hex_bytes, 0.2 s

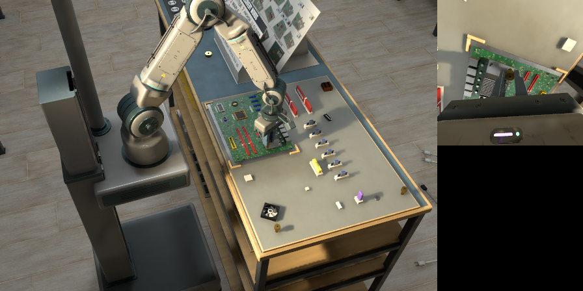R 165 1184 1064, 0 100 0, -74 0 -68, 16. Base. Camera 1257, 0 75 66, 100 1 0

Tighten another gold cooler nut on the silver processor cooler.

800801800813800DBFFFF800800800
